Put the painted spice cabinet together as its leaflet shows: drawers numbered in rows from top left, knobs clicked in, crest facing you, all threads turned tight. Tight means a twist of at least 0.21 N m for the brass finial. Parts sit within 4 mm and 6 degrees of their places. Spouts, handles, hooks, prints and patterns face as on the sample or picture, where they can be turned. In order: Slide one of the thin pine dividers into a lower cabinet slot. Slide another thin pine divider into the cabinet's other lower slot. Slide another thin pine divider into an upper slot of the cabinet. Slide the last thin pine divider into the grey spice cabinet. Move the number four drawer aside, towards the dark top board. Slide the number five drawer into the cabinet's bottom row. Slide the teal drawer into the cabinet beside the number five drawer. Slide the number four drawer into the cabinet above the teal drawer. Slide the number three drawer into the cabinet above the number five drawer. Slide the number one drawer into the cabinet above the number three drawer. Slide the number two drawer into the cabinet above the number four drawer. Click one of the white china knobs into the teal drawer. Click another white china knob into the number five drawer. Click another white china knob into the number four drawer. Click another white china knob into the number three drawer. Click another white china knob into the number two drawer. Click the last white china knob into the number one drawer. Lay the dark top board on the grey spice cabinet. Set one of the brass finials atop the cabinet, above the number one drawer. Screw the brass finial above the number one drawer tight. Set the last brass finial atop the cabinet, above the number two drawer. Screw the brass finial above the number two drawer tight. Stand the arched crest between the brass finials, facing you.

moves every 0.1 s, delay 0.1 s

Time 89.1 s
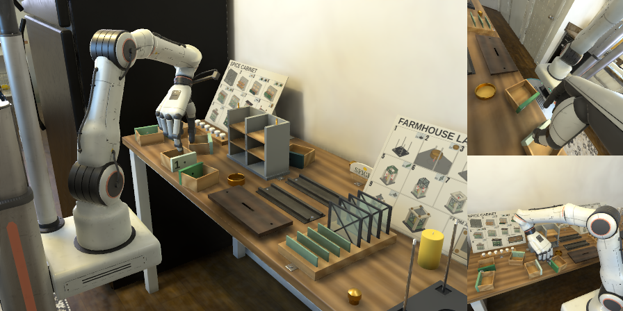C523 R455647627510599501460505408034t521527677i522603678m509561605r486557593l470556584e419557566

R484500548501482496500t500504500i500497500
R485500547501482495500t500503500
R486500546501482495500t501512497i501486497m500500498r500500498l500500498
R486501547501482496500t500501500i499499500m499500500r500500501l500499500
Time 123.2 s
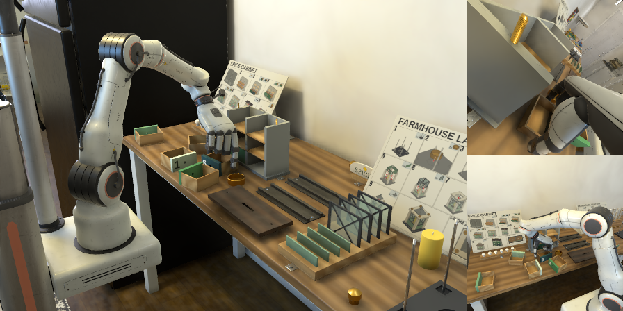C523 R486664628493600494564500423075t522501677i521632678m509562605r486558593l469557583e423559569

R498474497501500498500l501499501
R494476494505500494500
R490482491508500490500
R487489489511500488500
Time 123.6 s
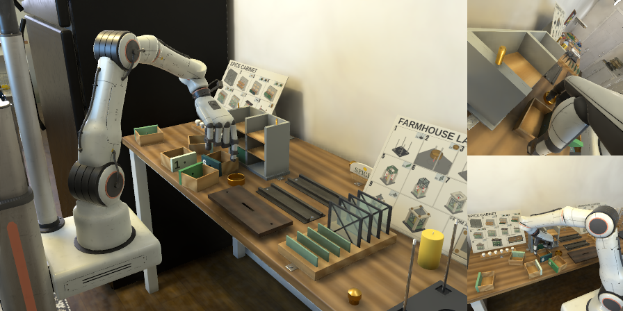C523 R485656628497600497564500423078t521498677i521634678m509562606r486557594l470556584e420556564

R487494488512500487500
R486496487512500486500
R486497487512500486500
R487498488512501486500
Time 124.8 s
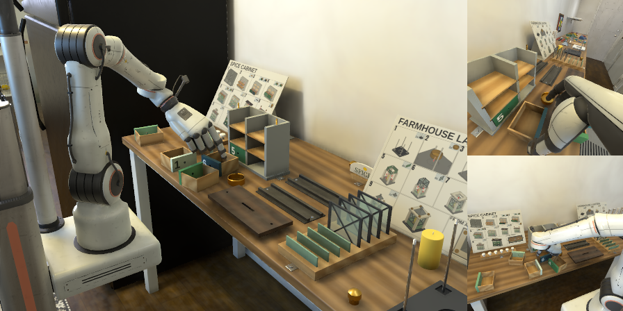C523 R478653621532591527564500423078t521498677i521634678m509562606r486557594l470556584e406549538

R500515498
R500513498
R500511499
R500510499
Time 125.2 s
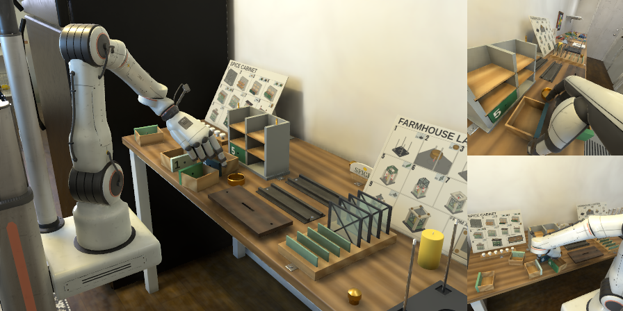C523 R478659621533591527564500423078t521498677i521634678m509562606r486557594l470556584e407549542

R500509499
R500506499
hold
hold
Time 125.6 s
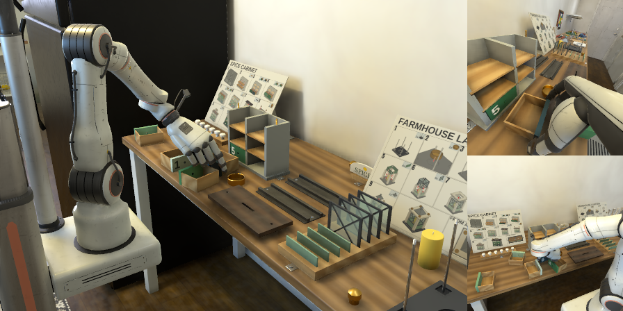C523 R478664621533591527564500423078t521498677i521634678m509562606r486557594l470556584e408550544

hold
Rt500506500i500496500
Rt500511500i500490500
Rt500512500i500489500
Rt500502500i501499500
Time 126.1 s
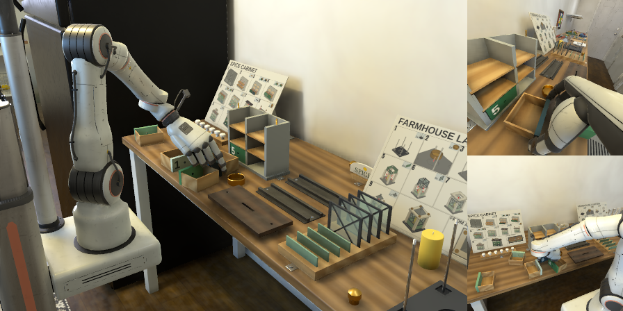C523 R478664621533591527564500423070t522504677i521629678m509562606r486557594l470556584e408550544

Rt500509500i501492500m500500497r500500498l500500498
Rt500519500i501482500m500499495r500500496l501500496
Rt501525499i501475499r500500496
Rm500500495r500500496l501501496
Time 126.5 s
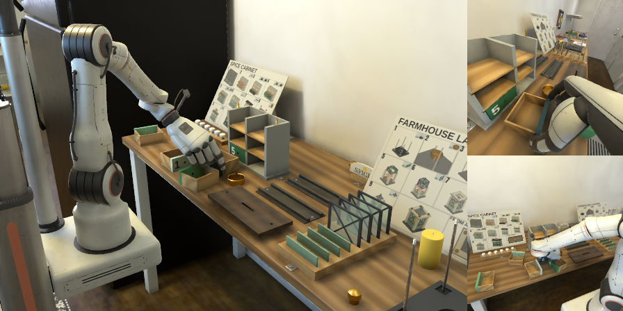C523 R478664621533591527564500423063t521509677i521625678m509562602r486557591l470556581e408550544

Rt502527498i502473499m500500495r500500496l501501496
Rr500500496
Rm500500496r500501496l500501497
Rm500500496r499501496l500501497
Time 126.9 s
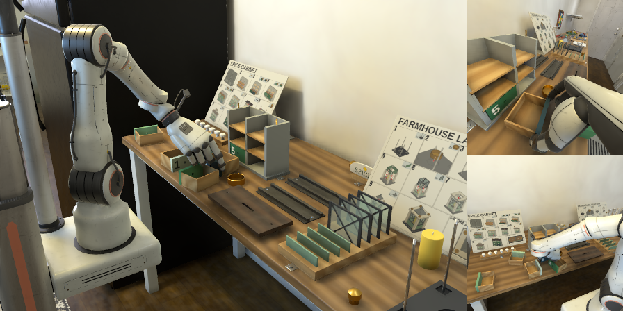C523 R478664621533591527564500423062t522510677i522625678m509561596r487557586l470557577e408550544

hold
R500493499m500501496r499501497l500501497
R500482499
R506477493499501501500
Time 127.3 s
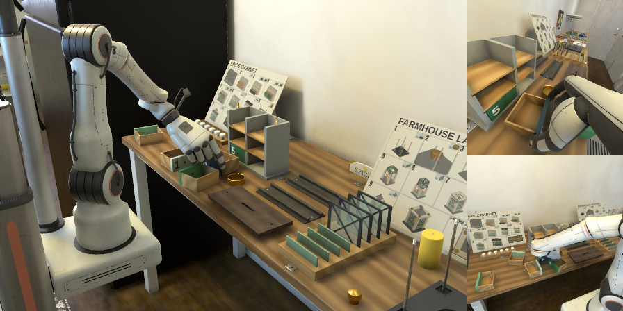C523 R478662621533591527564500423062t522510677i522625678m509562591r486558582l469558573e408549544

R517482481498504503500m500502498r500502499l500501499
R526490471497507505500
R531497466496508506500
R530500470496507505500r500502499
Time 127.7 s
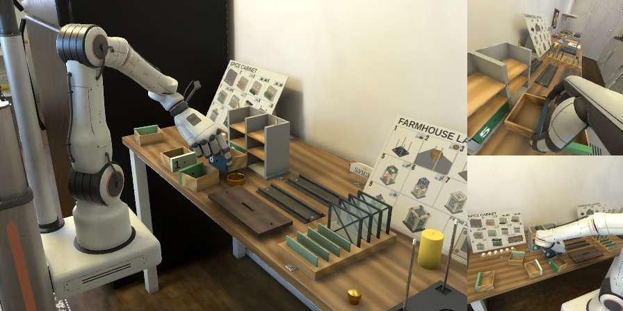C523 R485656612529593522558501419063t522510677i522625678m509564589r486559580l469559572e407549538

R526501479496505503500
R519501490497503501500
R513502499
R507501502
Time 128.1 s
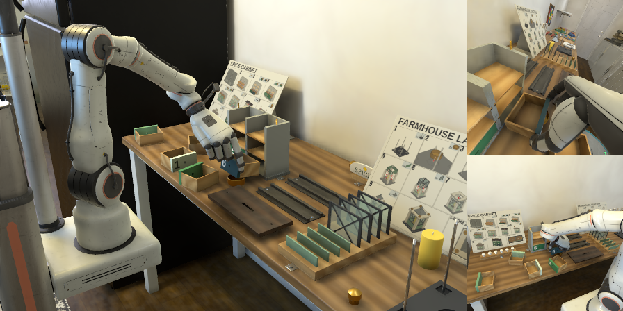C523 R495657604525596516553500415063t522510677i522625678m509565589r486561580l469559572e409549540

R502500501
hold
hold
hold
R501501500502501498500
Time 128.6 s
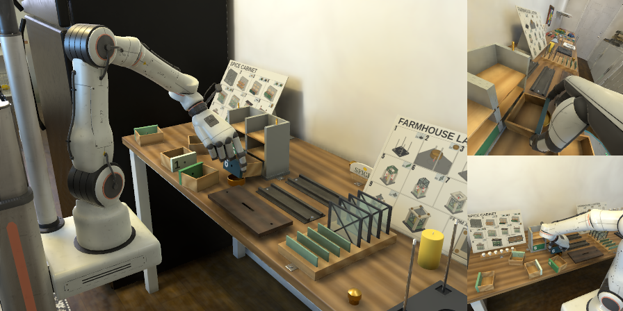C523 R497657604525595516553500415063t522510677i522625678m509565589r486561580l469559572e410549542

R502502501503502496500
R503502502
R504500502
R506500502
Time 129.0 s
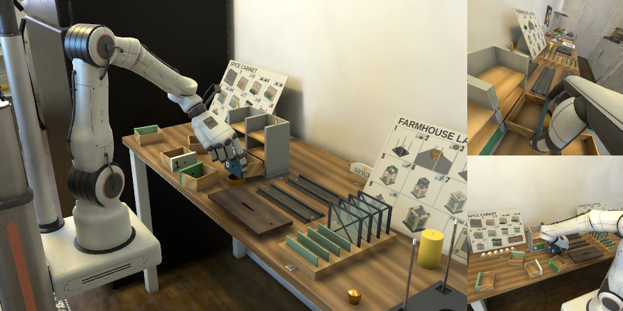C523 R497658605529594517552500414063t522510677i522625678m509565589r486561580l469559572e411549542

R505500502
hold
R501499500
hold
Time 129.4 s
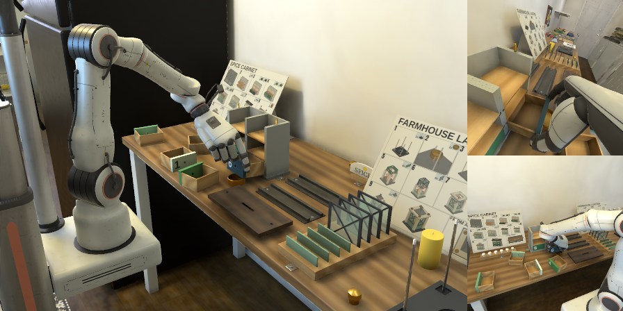C523 R499658606529594517552500414063t522510677i522625678m509565589r486561580l469559572e412550544

hold
R503499501
R506500503
R507500504500500499500
R507500504
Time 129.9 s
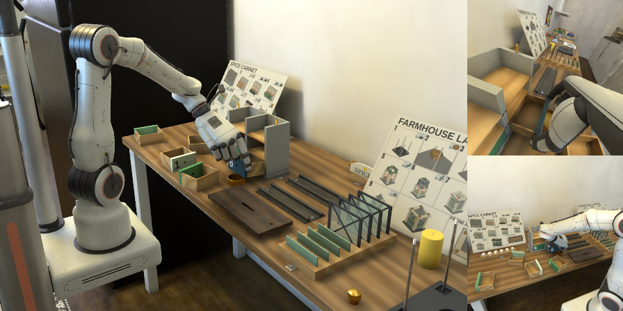C523 R501658607529594517552500414063t522510677i522625678m509565589r486561580l469559572e413550545

R507500504
R508501503501500499500
R507502502503500497500
R505503502504501494500
